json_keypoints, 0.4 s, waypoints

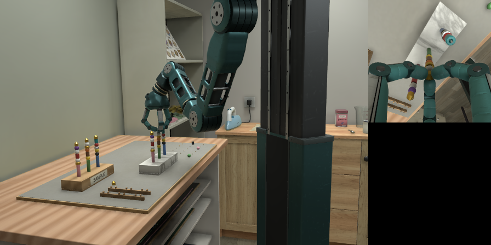R 180 -420 151, 0 0 -100, -80 59 0, 8, tips 0 -12 135, 10 6 135, -11 6 135. Base. Camera 576 883 405, -36 -92 -16, -93 36 -3
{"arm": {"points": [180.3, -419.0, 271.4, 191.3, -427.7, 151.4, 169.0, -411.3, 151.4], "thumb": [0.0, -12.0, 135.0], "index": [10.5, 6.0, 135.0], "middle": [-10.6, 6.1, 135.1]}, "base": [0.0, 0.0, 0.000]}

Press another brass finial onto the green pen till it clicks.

{"arm": {"points": [181.6, -417.6, 269.9, 189.5, -424.2, 149.9, 173.4, -412.3, 149.9], "thumb": [0.0, -1.3, 127.1], "index": [-5.5, -2.0, 122.0], "middle": [5.3, -2.8, 122.0]}}
